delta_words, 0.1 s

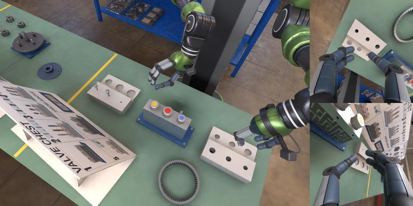R 26 531 421, -75 47 -47, -53 -85 0, 20, tips 0 -20 146, 12 18 146, -12 18 147. L 286 487 187, 3 100 -1, -100 3 -1, 33, tips 0 25 146, 12 -24 147, -12 -24 147. Base. Camera 1490, 3 84 53, 100 -4 0

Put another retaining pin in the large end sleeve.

R left 45 up 7 away 10 tipaway 2 cw 14 tipright 15t500500500i500500500m500501500 L right 0t500501500i500500500m500500500 B500500500
